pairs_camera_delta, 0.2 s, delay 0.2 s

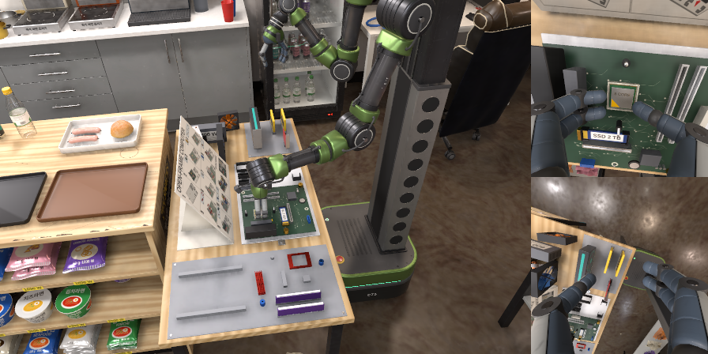R 37 -499 1755, 4 75 65, 86 -36 36, 65, tips 0 -42 145, 12 40 146, -12 40 146. L -19 120 1444, 2 79 61, -11 -61 79, 32, tips 0 25 130, 12 -24 131, -12 -24 131. Base. Camera 1068, -4 -75 -65

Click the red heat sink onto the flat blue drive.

R: position x=+0 y=+0 z=+0 grip=+1 thumb thumb_x=+0 thumb_y=+0 thumb_z=+0 index index_x=+0 index_y=+0 index_z=+0 middle middle_x=+0 middle_y=+0 middle_z=+0 | L: position x=-1 y=+4 z=-42 rotation rx=-0.4 ry=-11.0 rz=-8.8 grip=+2 thumb thumb_x=+0 thumb_y=+1 thumb_z=+0 index index_x=+0 index_y=-1 index_z=+0 middle middle_x=+0 middle_y=-1 middle_z=+0 | base forward=+0 left=+0 turn_left=+0.0
